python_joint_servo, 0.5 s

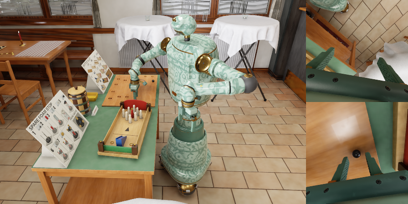R joints 44 50 -59 123 96 -117 137, 367 -225 59, 1 0 -100, 59 81 0, 42. L joints 36 94 -34 125 122 -101 65, 337 422 199, 0 0 -100, 0 100 0, 110. Torso joints 340. Base. Camera 957 1257 942, -39 -77 -51, -89 46 -2
right.servo_j([0.768, 0.881, -1.027, 2.145, 1.675, -2.049, 2.398])
right.gripper.move(0.042)
left.servo_j([0.627, 1.641, -0.592, 2.187, 2.123, -1.770, 1.128])
left.gripper.move(0.110)
torso.move(0.340)
base.move(0.000, 0.000, 0.000)

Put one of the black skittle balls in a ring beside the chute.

right.servo_j([0.694, 0.857, -1.027, 2.079, 1.553, -1.965, 2.309])
